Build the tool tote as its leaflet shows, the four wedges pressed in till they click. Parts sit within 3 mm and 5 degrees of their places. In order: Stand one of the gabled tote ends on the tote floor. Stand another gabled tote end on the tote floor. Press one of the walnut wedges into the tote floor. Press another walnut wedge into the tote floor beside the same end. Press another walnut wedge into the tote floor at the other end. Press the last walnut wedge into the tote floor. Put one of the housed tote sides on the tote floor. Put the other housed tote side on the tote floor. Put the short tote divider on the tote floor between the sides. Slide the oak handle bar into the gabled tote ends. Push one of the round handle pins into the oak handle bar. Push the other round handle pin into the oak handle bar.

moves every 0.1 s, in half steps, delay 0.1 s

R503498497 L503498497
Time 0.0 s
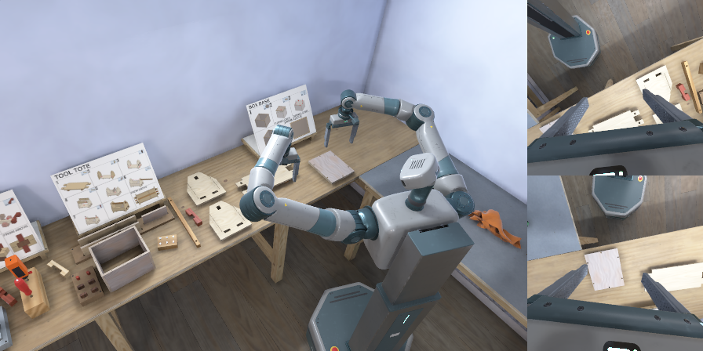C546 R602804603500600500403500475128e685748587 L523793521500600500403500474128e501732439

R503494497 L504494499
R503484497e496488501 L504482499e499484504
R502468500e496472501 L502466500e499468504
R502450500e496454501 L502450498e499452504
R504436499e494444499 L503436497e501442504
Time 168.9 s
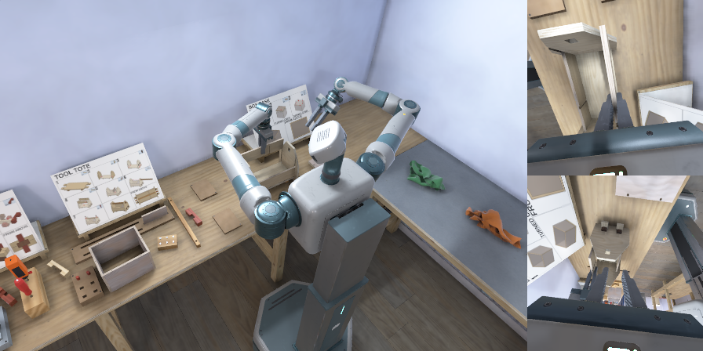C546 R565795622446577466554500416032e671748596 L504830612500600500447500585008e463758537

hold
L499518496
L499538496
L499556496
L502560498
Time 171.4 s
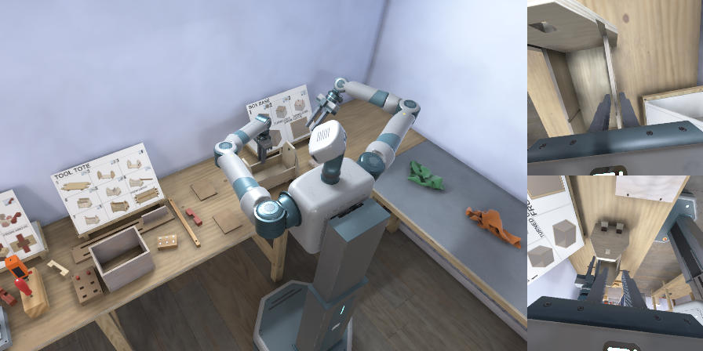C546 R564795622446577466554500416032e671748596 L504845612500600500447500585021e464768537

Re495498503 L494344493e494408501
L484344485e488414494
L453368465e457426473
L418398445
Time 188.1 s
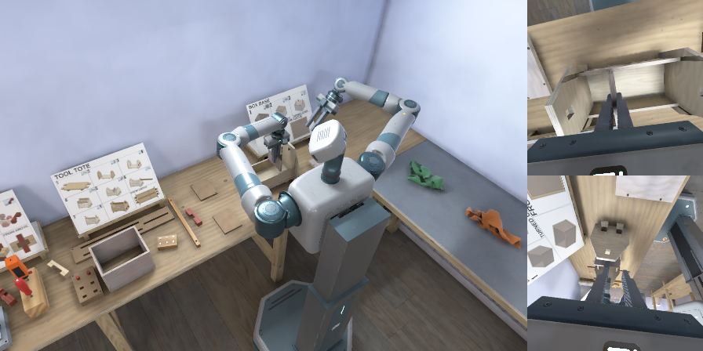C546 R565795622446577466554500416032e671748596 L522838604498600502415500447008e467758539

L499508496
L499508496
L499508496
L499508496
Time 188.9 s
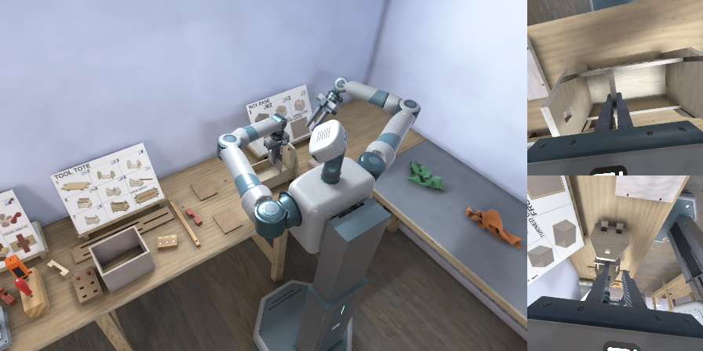C546 R565794621446577466554500416032e671748596 L522840605499600501415500447008e468760539

hold
hold
L499496496
L499486496
L499474496
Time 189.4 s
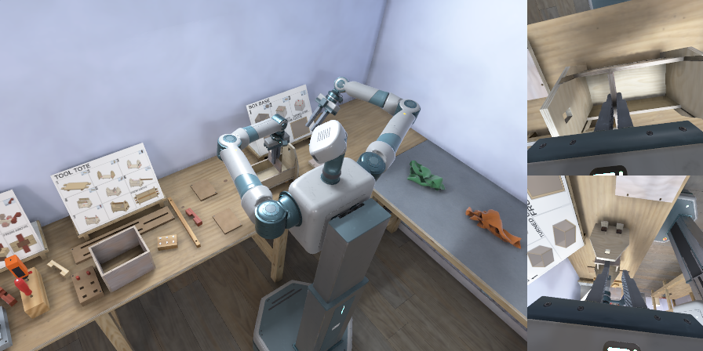C546 R565795621446577466554500416032e671748596 L522840604498600502415500447008e468760539

L499468496
L501480496
L501498496
L502506498
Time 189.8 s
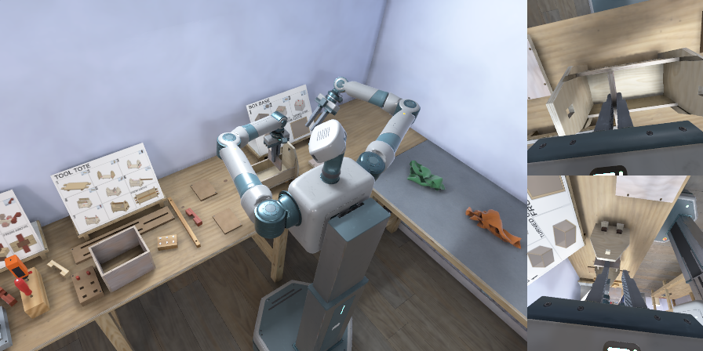C546 R564795622446577466554500416032e671748596 L522836604499600501415500447008e467758539

hold
hold
hold
L499498496
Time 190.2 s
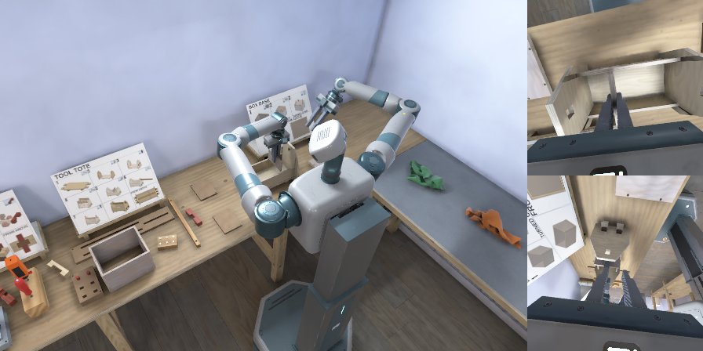C546 R565795622446577466554500416032e671748596 L522837605499600501415500447008e468759539

hold
L499500496
L499506496
L499508496
L499510496
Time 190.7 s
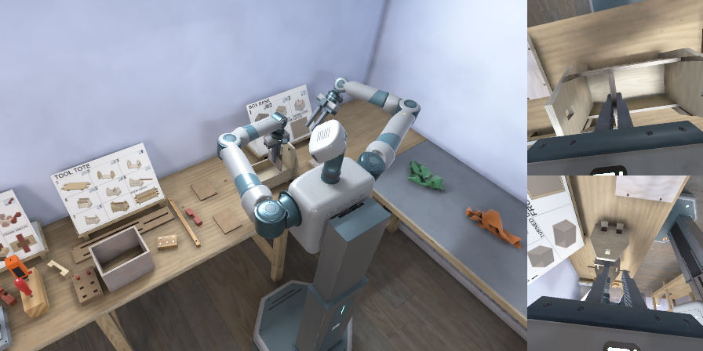C546 R565795622446577466554500416032e671748596 L522838604499600501415500447008e468759539

L499508496
L499508496
L499508496
L499508496
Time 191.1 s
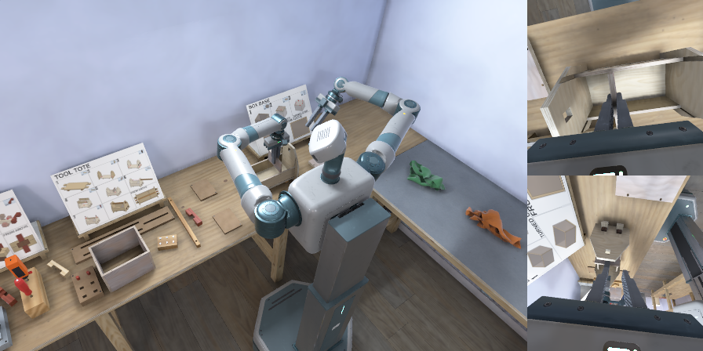C546 R565795622446577466554500416032e671748596 L522840604499600501415500447008e468760539

L499510496500500498500
hold
hold
hold
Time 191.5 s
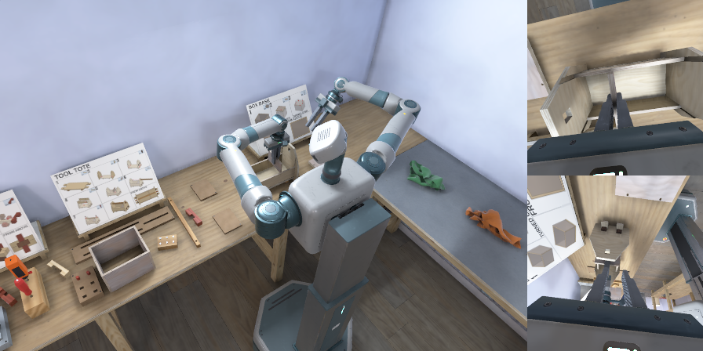C546 R565794621446577466554500416032e671748596 L522840604498600503415500447008e467760539

L500496498
L499486496
L499476496
L499470496
L499480496
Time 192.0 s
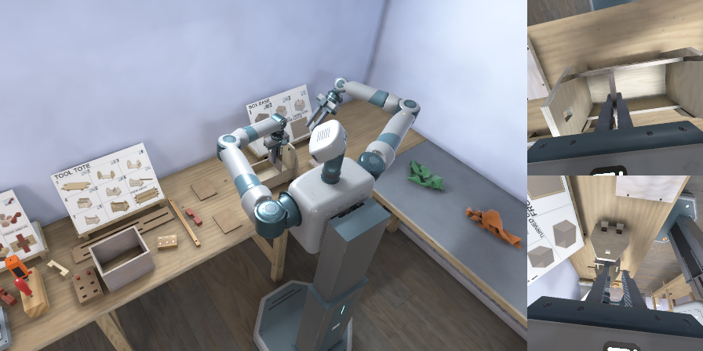C546 R564795622446577466554500416032e671748596 L522839605500600501415500447008e467760539

L499496496
hold
L500504498
hold
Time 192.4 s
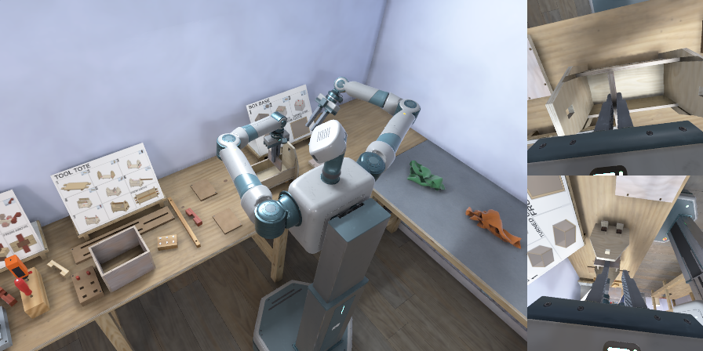C546 R565794621446577466554500416032e671748596 L522837604499600501415500447008e467759539

hold
hold
L499498496500498498500
L497498497498498498500
L497500497495498497500e509500504
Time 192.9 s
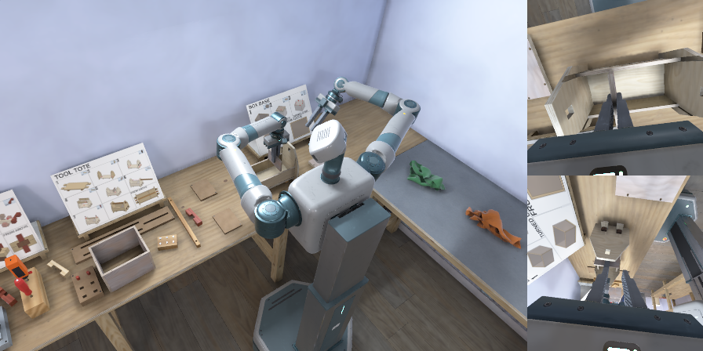C546 R565795622446577466554500416032e671748596 L522838605500600501415500447008e467760539

L497500497495500497500
L499500496495500497500
L497500497495500497500
hold
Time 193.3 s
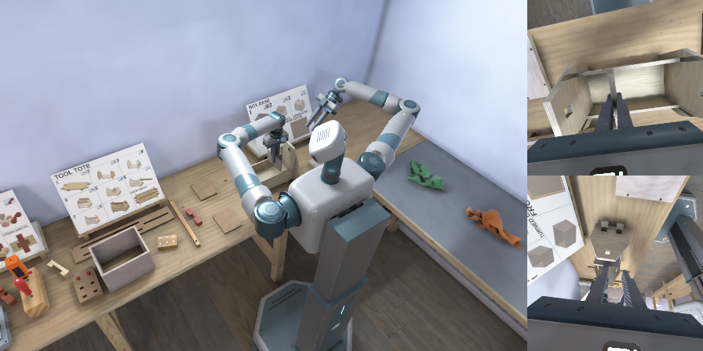C546 R565795622446577466554500416032e671748596 L521838605501600498415500447008e468759539

L499504494
L499506496
L499506496
L497504497
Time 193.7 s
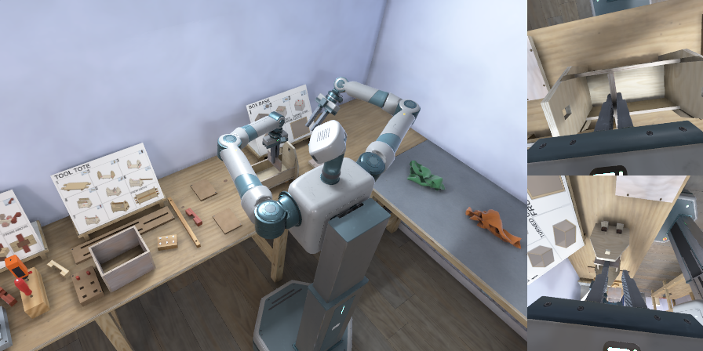C546 R565795622446577466554500416032e671748596 L521839604502600497416500446008e468760539

hold
hold
L499500496
hold
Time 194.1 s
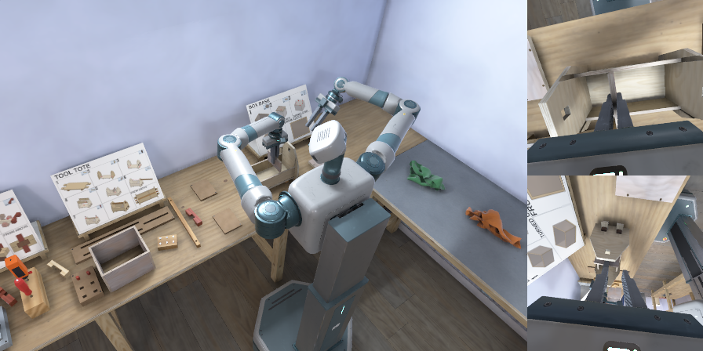C546 R565795622446577466554500416032e671748596 L521839604502600497415500447008e468761539

L502498498
L502498498
L502498500
hold
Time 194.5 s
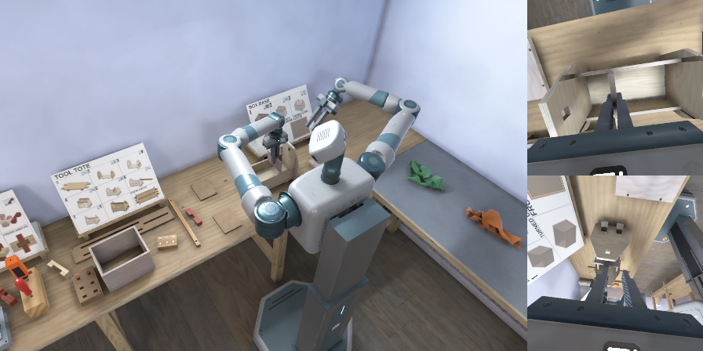C546 R564795622446577466554500416032e671748596 L521840604502600497416500446008e468761539

L502500498
L502500498
L503502495502500502500
L501502496505500503500
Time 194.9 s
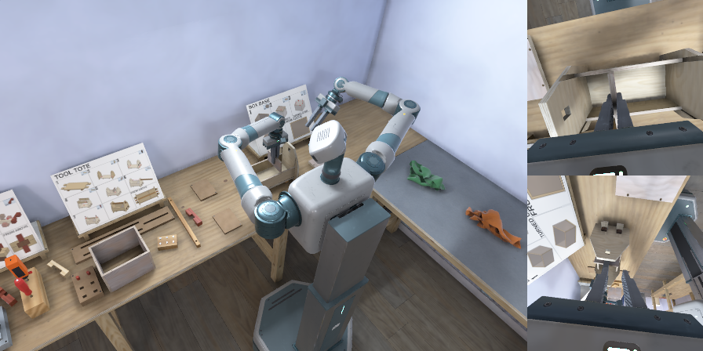C546 R564795622446577466554500416032e671748596 L522840605502600497416500446008e469761539

L501504496
L499504496507500503500
L501504496505500503500
hold
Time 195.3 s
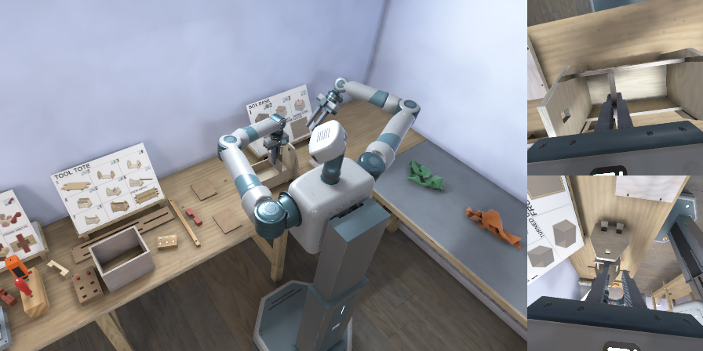C546 R565795622446577466554500416032e671748596 L522841605500600500416500446008e468761539

hold
hold
L499516496
L499534496
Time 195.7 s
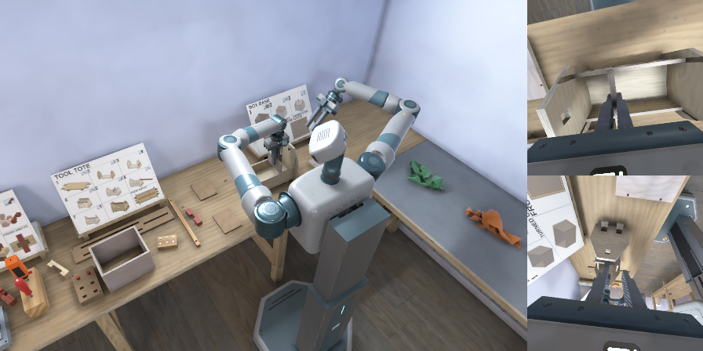C546 R565795622446577466554500416032e671748596 L522841604499600500416500446008e468761539

L499552496
L500554498502500500500
L500556498
L499552496
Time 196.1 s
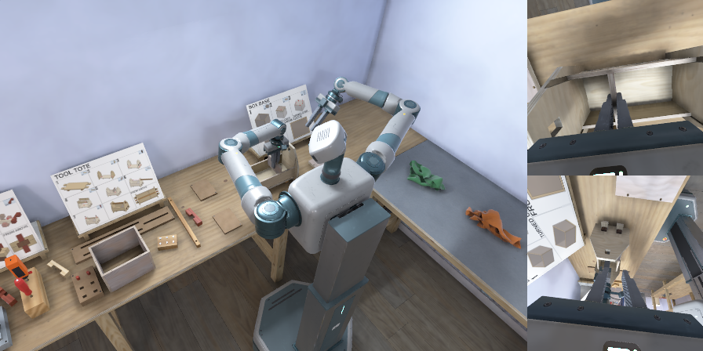C546 R565795622446577466554500416032e671748596 L522850604500600500416500446008e469766539

L499540496
L499524496e509510502
L500514498e509506502
L500508498500500500516
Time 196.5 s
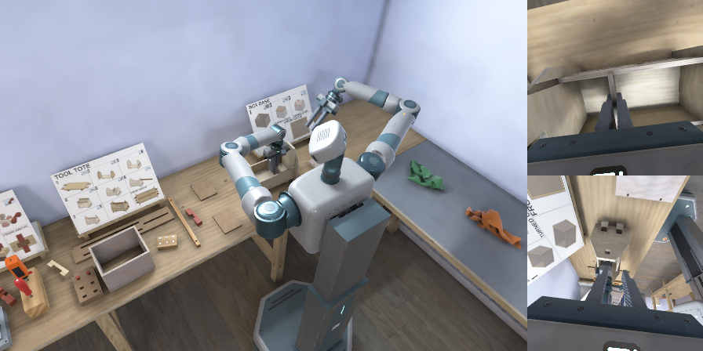C546 R564795622446577466554500416032e671748596 L522856604500600501416500446008e469770539

hold
hold
L499500496
L499494496
L499470496
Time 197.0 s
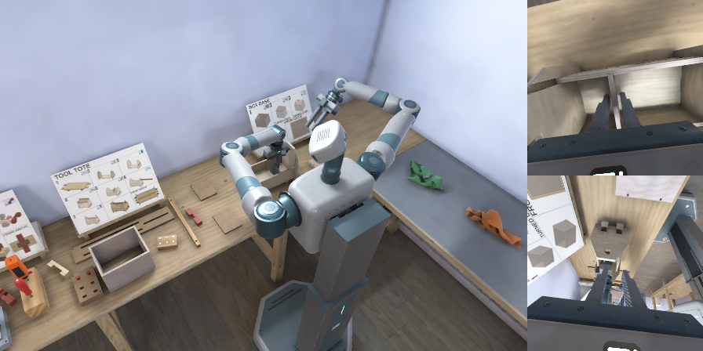C546 R565795622446577466554500416032e671748596 L522857604500600501416500446024e470771539

L499438496
L499410496
L499392496
L499370496e495422503
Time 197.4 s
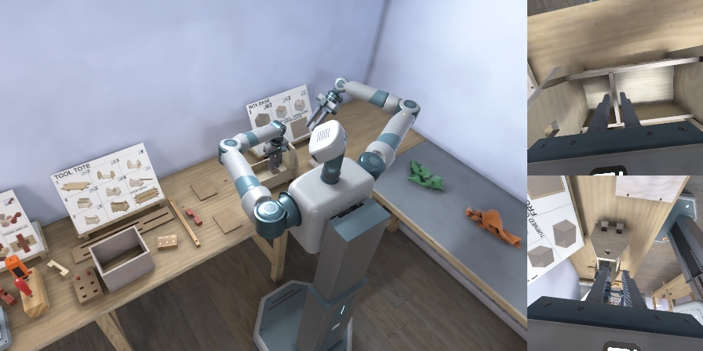C546 R565795622446577466554500416032e671748596 L522848604500600501416500446024e468766539

L499352494500500500508e496412501
L493338489e493400495
L481342482
L449374454
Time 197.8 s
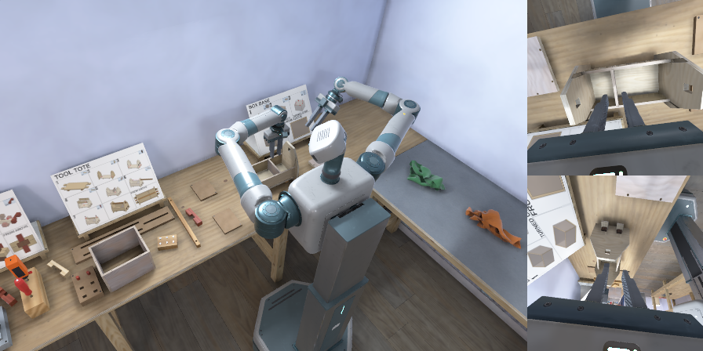C546 R565795622446577466554500416032e671748596 L521821604500600502416500446032e465748538

L412412428
L384454403
L369478394e373488410
L367494391498498500500e377496403
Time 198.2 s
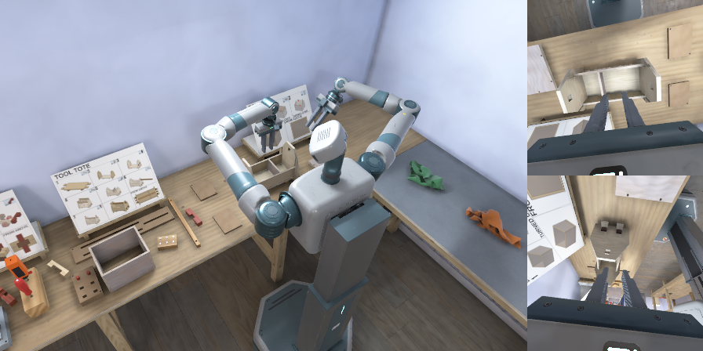C546 R565795622446577466554500416032e671748596 L508810593500600502416501447032e453742530

L367498391e384496395
L369500390
L367502391
L366502389
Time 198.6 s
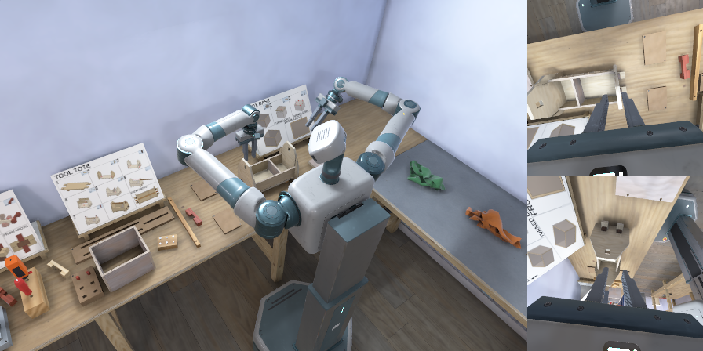C546 R565795622446577466554500416032e671748596 L486809576499600502416501446032e433741513

L364502389
L364502389498498498500e419510360
L367502391e432506362
L369500390
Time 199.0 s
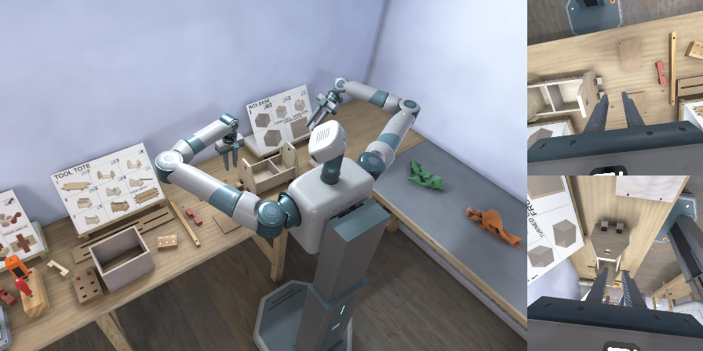C546 R564795622446577466554500416032e671748596 L464810559500600502416501445032e417743490

L369500390
L367498391
L367500391
L367500391
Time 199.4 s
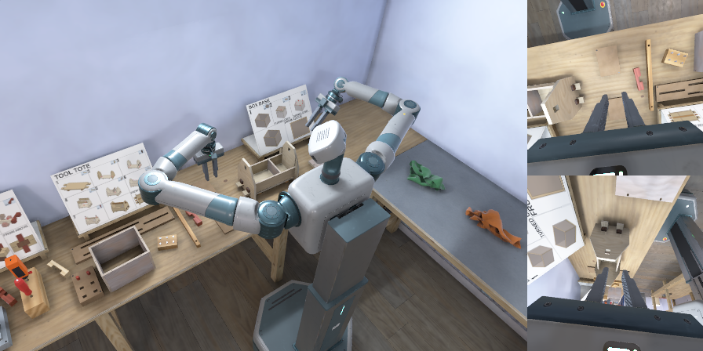C546 R565795622446577466554500416032e671748596 L442810541500600501416501445032e407745466

L369506392e486512368
L379526400498498500500
L392552412
L421586434
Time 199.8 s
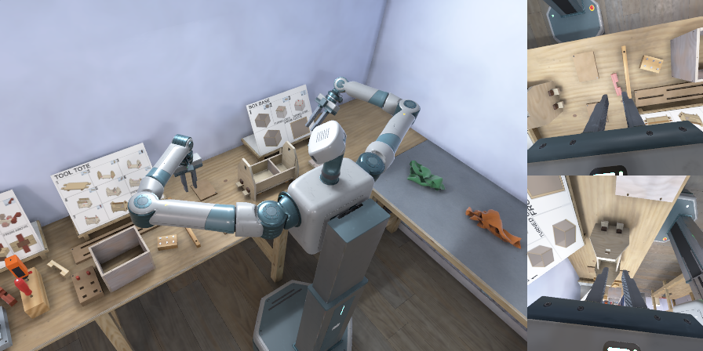C546 R564794621446577466554500416032e671748596 L419813523501600501417501445032e404749438

L447610457
L474628477
L490634490e499544504
L499636496
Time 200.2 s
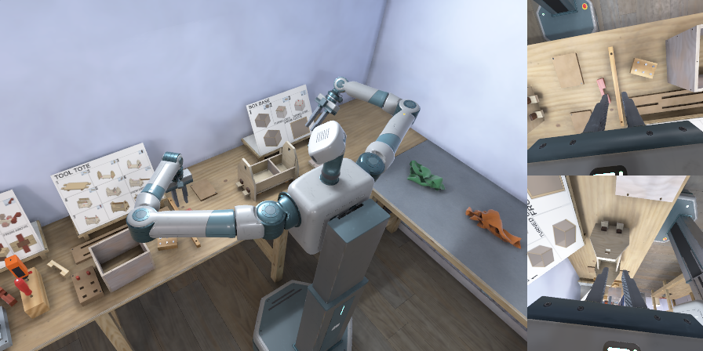C546 R564795621446577466554500416032e671748596 L412830517501600500417501445032e404755433

L502636500
L502636498
L502632498
L502608498
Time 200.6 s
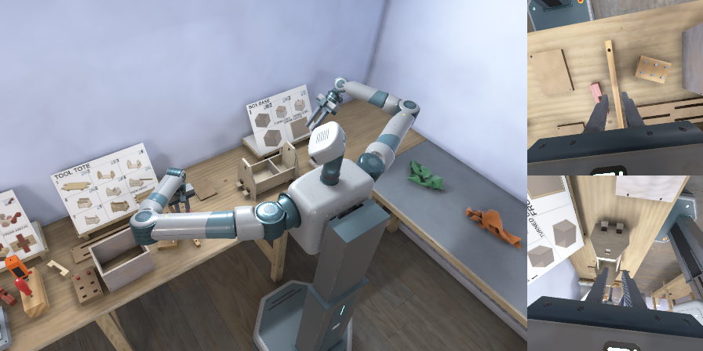C546 R564795621446577466554500416032e671749596 L412853517501600500417500445032e404763435

L502576500
L502540498
hold
hold
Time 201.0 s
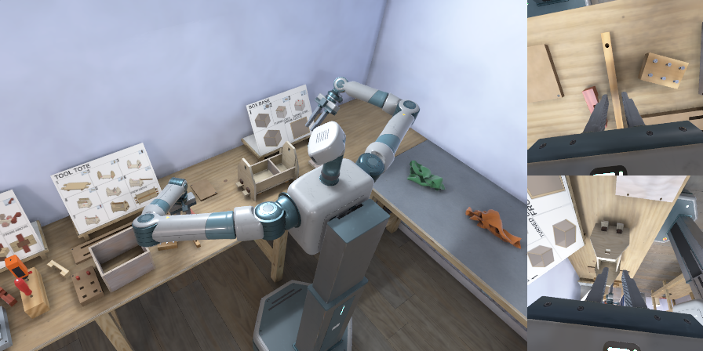C546 R564795621446577466554500416032e671749596 L412866517500600500417500445032e404769437

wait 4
L502498500
hold
hold
L498504502
L497512505
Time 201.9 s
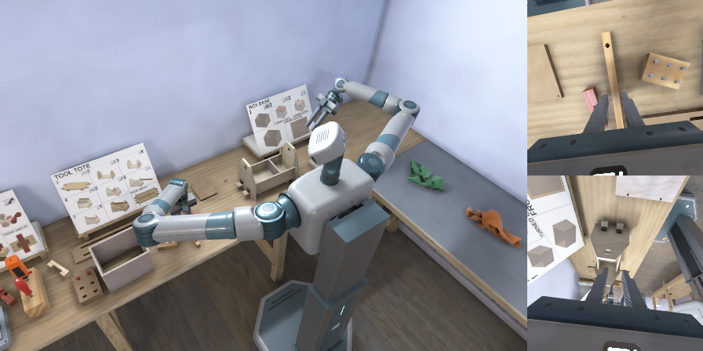C546 R564795621446577466554500416032e671749596 L412866518500600500417500445032e404769437

L495520505
L497524503e502508516
L498526500e502506516
L502526500
